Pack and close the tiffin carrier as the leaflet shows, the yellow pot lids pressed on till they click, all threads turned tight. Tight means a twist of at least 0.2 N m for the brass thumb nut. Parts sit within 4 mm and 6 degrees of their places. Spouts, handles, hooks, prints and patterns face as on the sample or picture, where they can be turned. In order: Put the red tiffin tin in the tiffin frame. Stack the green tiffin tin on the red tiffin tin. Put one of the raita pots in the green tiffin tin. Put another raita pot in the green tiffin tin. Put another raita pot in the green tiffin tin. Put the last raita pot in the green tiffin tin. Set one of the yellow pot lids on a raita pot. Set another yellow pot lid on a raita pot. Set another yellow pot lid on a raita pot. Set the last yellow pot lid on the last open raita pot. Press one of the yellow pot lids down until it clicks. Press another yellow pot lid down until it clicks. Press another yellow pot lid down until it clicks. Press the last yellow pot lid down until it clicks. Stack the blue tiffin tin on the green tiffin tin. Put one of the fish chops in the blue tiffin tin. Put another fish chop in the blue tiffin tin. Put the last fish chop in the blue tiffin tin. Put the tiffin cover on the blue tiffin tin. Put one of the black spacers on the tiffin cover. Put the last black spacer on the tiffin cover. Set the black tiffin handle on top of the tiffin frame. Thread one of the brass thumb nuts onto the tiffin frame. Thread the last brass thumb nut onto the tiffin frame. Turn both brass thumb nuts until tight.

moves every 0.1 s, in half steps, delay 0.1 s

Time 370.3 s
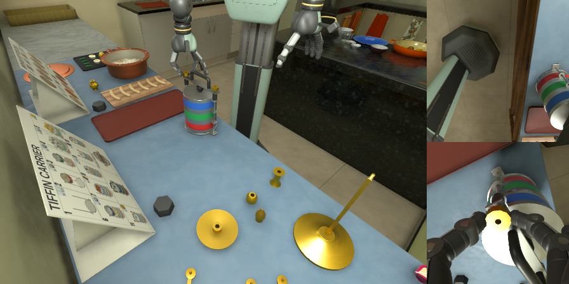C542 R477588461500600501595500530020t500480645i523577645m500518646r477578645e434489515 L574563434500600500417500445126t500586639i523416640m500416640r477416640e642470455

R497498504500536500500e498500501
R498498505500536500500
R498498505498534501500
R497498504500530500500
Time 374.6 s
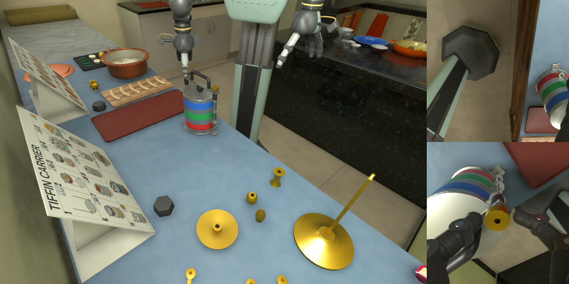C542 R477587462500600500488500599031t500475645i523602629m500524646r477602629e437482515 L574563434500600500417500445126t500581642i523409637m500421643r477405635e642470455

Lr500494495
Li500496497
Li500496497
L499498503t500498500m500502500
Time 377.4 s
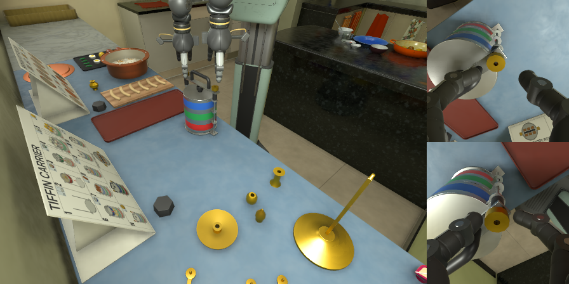C542 R477587462500600500489500599031t500475645i523602629m500524646r477602629e437482515 L507576431500600501507501400038t500531645i523398629m500475646r477398630e578482447

L499526503
L503514501r500497498e494504501
L504506503500500500500r500499500e493498504
Lr500499500e494504501
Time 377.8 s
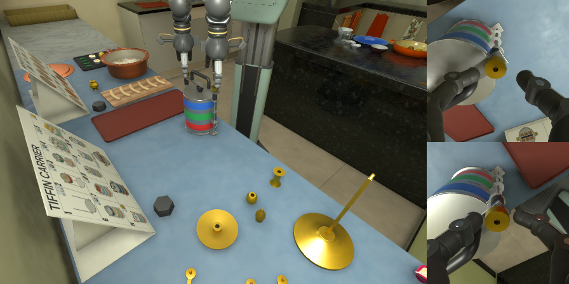C542 R477587462500600500489500599031t500475645i523602629m500524646r477602629e437482515 L506582431500600500510500400038t500529645i523397629m500473646r477397628e576486446

hold
hold
L499504503t500498500m500502500
L497512504m500503500
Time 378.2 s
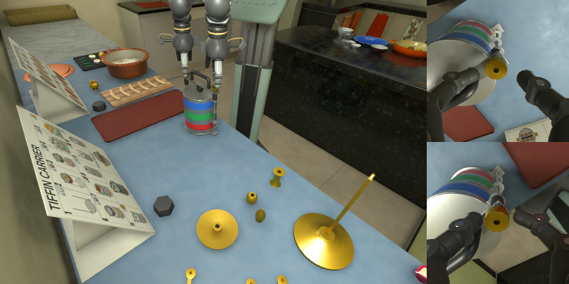C542 R477587462500600500489500599031t500475645i523602629m500524646r477602629e437482515 L506582431500600500510500400039t500529645i523397629m500473646r477397629e576486446

L497520504t500494499i500503502m500509498r500502501
L499524503t500499500i500501500m500501500r500500499
L501520502t500495499i500501501m500507499r500501500
L501512502t500501500i500498498m500497501r500496496
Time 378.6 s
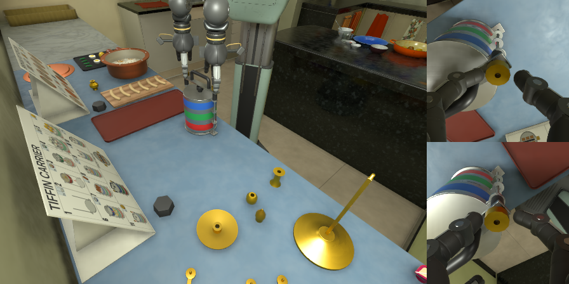C542 R477587462500600500489500599031t500475645i523602629m500524646r477602629e437482515 L505587432500600500510500400031t500526645i523400630m500478646r477401632e574488446

L504506503498500501500r500496496
Lr500493494
Lr500496496
hold
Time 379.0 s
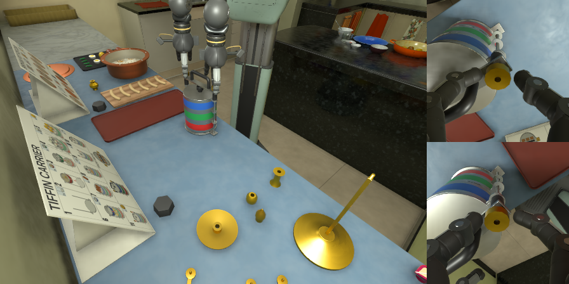C542 R477587462500600500489500599031t500475645i523602629m500524646r477602629e437482515 L505588432500600499510499400033t500526644i523398629m500476646r477400632e574490446

Lr500498498
Lr500496496
R503498501500502500500t500503500m500498500 L503498501500502500500t500497500m500503500r500496497
R505500502500504500500t500505500m500496500 L504498503500506500500t500496500m500505500
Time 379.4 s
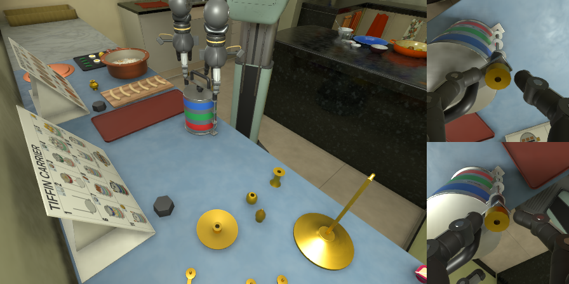C542 R477587462500600500489500599031t500475645i523602629m500524646r477602629e437482515 L505588432500600499510499400034t500527644i523398629m500475646r477400632e574490446

R505500502500512500500 L502498504500514500500
R504500503500524500500t500505500m500496500 L504498503500524500500t500496500m500505500
R501498502500550500500t500499500m500496500 L503498501501548502500t500496500m500504500
R501498502500582500500t500503499i500499501m500496499r500499501 L503498501501580502500
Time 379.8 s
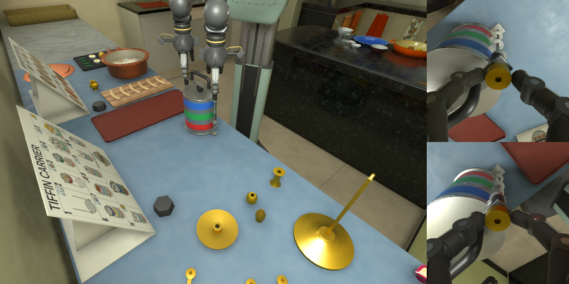C542 R477587461500600500510500599024t500478645i523602629m500520646r477602629e436483515 L505588432500600500488500401024t500522644i523398629m500480647r477397629e574488446

R504498503500602500500t500507498i500494505m500491497r500496504e497518495 L504496503500602500500t500499500e486472516
R503498501501608502500t500511496m500487495r500494505 L504498503500610500500t500497499i500501501m500509497r500502502
R503498501501610502500i500494505r500493506 L501498502501610502500t500493498i500503503m500514495r500506505
R501498502500608500500t500510497i500494505m500486496r500492506e495516498 L503498501501608502500t500492497i500506505m500515494
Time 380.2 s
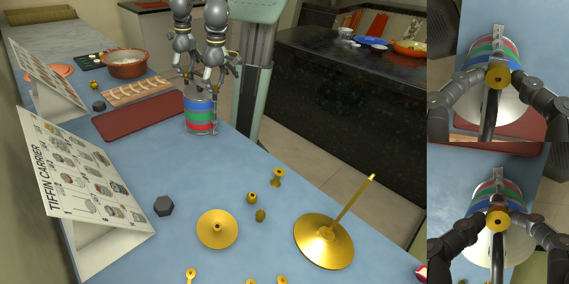C542 R477588462499600500571500570021t500480645i523598633m500519646r477598634e435486515 L505588432500600500427500432023t500522645i523398629m500481647r477398630e572483449

R501498502500610500500i500494505r500494504 L503498501500610500500t500491497i500506505m500516494r500506505e489486513
R503498501500610500500i500493505m500486495r500495503 L503498501500608500500i500506505r500506505e493500504
R503498501500584500500i500494504r500495503e502508495 L502496499501584502500i500506505r500506505
R501498502500542500500r500494504 L503496501501542502500i500507505r500507505
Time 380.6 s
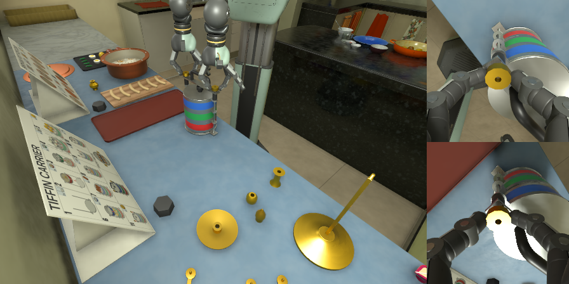C542 R477588462500600500600500497021t500480645i523591639m500519646r477590639e434490515 L505588432500600501400500505021t500521644i523404635m500482646r477405636e571480451

Ri500496502r500493504 Li500507504
Ri500496502 Li500507504
Ri500496502r500498501 Li500507504m500515495r500503502
Ri500495503r500498501 L501498502i500507504r500503502
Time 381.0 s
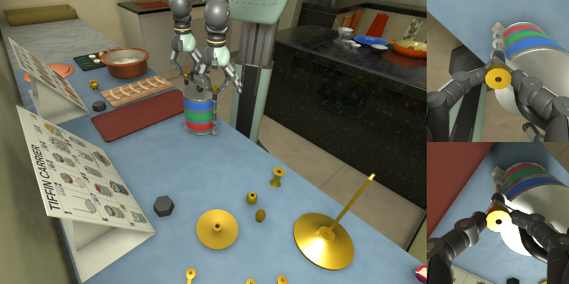C542 R477588462500600500599500487021t500481645i523586642m500519646r477583643e433490515 L505588432500600501401500515021t500521644i523412640m500482646r477411640e571479451

R503498501501496502500t500506498i500497502m500489496 L501498502498496501500t500493498i500504502m500511496r500502501
R503498501500482500500t500502499i500500499m500496499r500499500 L501498502498482501500t500498500i500499499m500504499r500499500
R501498502498464501500t500499500i500503498m500501500r500501500 L501498502500464500500t500501500i500495497m500500499
R501498502498432501500i500503498e508486498 L501498502500432500500m500499500
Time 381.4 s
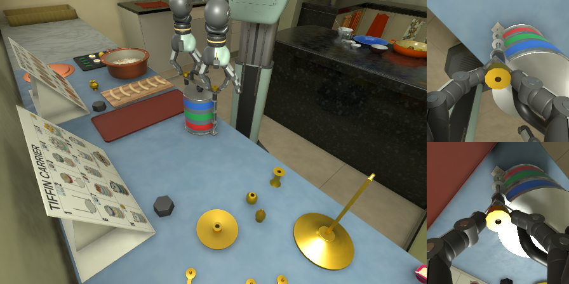C542 R477587462500600500600500501023t500480645i523583642m500520647r477582643e434489515 L505588432500600500400500501023t500521645i523415641m500481647r477412641e571480451

R503498501500406500500t500499500m500501500r500501500 L501498502500404500500t500501500r500499499
R503498501500394500500t500499500 L504498503500394500500t500502500m500500499
R503498501500392500500t500497500m500502500e510480497 L503500501500390500500t500503500m500499500
R504498503500392500500 L503500501499390498500t500502500
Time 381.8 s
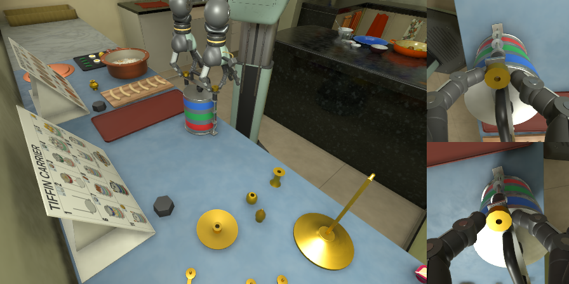C542 R477588461500600500579500562025t500478645i523585642m500522647r477583643e435487515 L505588432499600500421499439026t500522645i523412640m500479647r477412640e573485448

R504498503500392500500 L502498504499392498500m500499500
R502498504500390500500t500498500i500507496r500507495 L502498504500392500500
R503498501500398500500i500511493r500512492e512482498 L504500503500398500500i500493496m500499500r500494496e500520491
R503498501498438501500i500513491r500513491 L504500503500436500500t500501500i500489493m500499500r500490493
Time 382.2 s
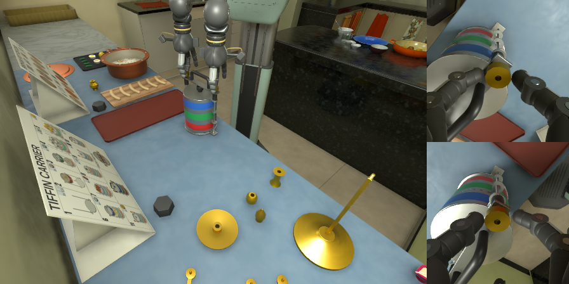C542 R477588462500600500509500600030t500476645i523588640m500523647r477585642e437482515 L505588432499600500491500400029t500524645i523412640m500478647r477411640e575492445

R504498503498480501500i500511492r500512491 L504498503500478500500i500489492r500489492
R502498504500496500500i500508494r500509493 Li500492494m500499500r500492493
Rr500507494 Li500495496r500495495
Ri500502498 Li500496497
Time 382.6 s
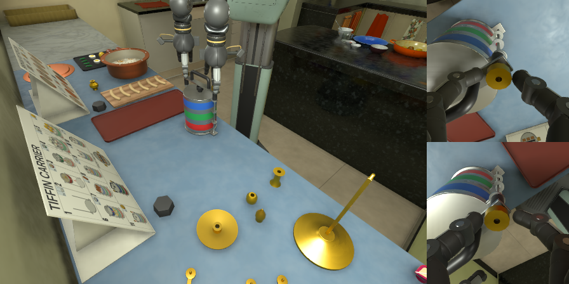C542 R477587462500600500490500599030t500475645i523601630m500523647r477599632e438480515 L505588432500600500510500400030t500525645i523400631m500477647r477401632e575493444

Lr500498498
Ri500502498 Lr500498498
R504498500i500503497 L504498503
R506498499 Lr500498498
hold
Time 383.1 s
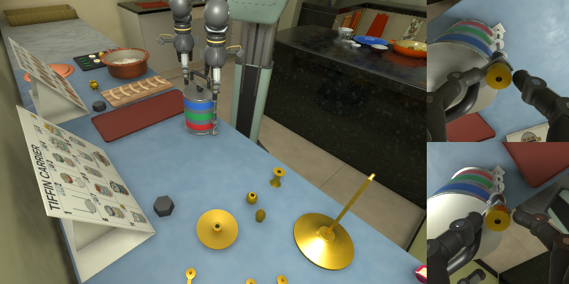C542 R477588461500600500490500600030t500475645i523600631m500523647r477602629e438481515 L505588432500600500509500400031t500525645i523398629m500477647r477404635e575492444

R504498503
hold
Lr500495496
R501498502500502500500t500504500i500502498m500496500 L504498503500502500500t500497500m500504500r500493494
R501498502500504500500t500505500m500495500 L504498503500504500500t500495500m500505500r500493494
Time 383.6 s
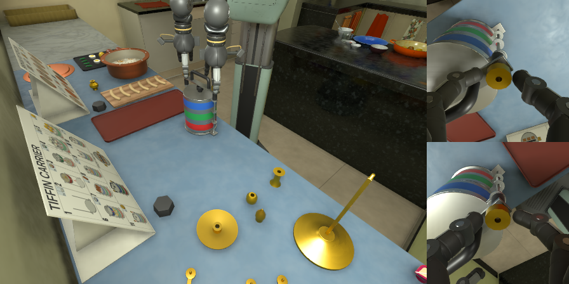C542 R478588461500600500490500600030t500475645i523600631m500523647r477602629e438481514 L505588432500600500509500400031t500525645i523398629m500477647r477404635e575492444

R502500504500512500500t500505500m500495500 L503498501500512500500m500505500
R502500504500524500500t500502499m500497499 L503498501500524500500t500498500m500504500
R502498504500550500500t500505498i500502498m500492497r500498502 L504498503500550500500t500498499m500505498r500498498
R502498504500582500500t500508497i500498501m500487495r500494505e496512497 L504500503500582500500t500495498i500503502m500510496r500501501
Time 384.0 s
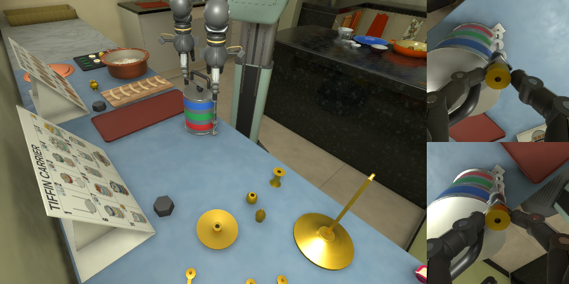C542 R477588461500600500505500600024t500478645i523599632m500520647r477602629e437481515 L505588432500600500495500400024t500522645i523398629m500480647r477399631e575492445

R503498501500602500500t500510497i500495504m500486495 L501498502498602501500t500491497i500507506m500514494r500505504
R503498501500608500500i500494505r500494505 L501498502501608502500i500509507m500513495r500507506e488470516
R501498502500610500500t500510497i500496503r500494505 L501498502501610502500t500491497i500507505m500514495r500508506
R501498502501610502500i500497502r500493505 L501496502501608502500i500505504r500506505
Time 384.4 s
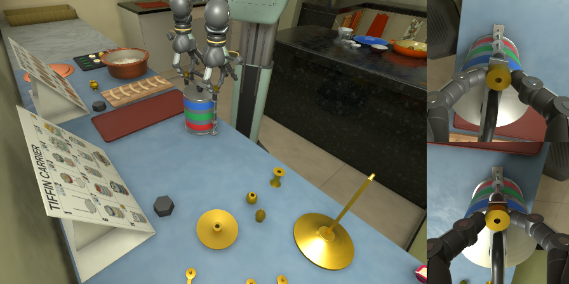C542 R477588461500600500579500561021t500479645i523592638m500518646r477596635e435486515 L505588432500600500420500440021t500521644i523408638m500482646r477406636e573484448

R502498504501610502500r500493505e497516495 L502496504500608500500i500502501r500506504
R502498504500610500500i500498501r500493504 L502496504500610500500
R502498504500584500500i500497502r500493504 L502496504501584502500e494496506
R502498504500540500500i500497502r500493504 L502498504501542502500i500504502
